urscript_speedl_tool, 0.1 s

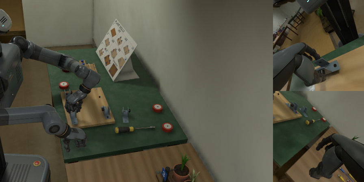R -175 1079 1041, 1 100 0, 86 0 51, 37, tips 17 9 123, 27 83 125, 6 44 75, -13 40 66. L -239 1143 1369, 2 100 -5, 85 1 53, 21, tips 16 -19 123, 25 -68 124, 6 -45 63, -14 -43 56. Base. Camera 2022, 5 58 81, 100 -9 0

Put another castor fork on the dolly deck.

speedl(in_tool([0.000, 0.000, 0.000, 0.00, 0.00, 0.00]), a=5) # right
rq_move(155) # right
set_thumb([0.000, 0.000, 0.000]) # right
set_index([0.000, 0.000, 0.000]) # right
set_middle([0.000, 0.000, 0.000]) # right
set_ring([0.000, 0.000, 0.000]) # right
speedl(in_tool([0.004, -0.001, 0.013, 0.01, 0.00, 0.05]), a=5) # left
rq_move(239) # left
set_thumb([0.000, 0.000, 0.000]) # left
set_index([0.000, 0.000, 0.000]) # left
set_middle([0.000, 0.000, 0.000]) # left
set_ring([0.000, 0.000, 0.000]) # left
set_base([0.000, 0.000, 0.00])
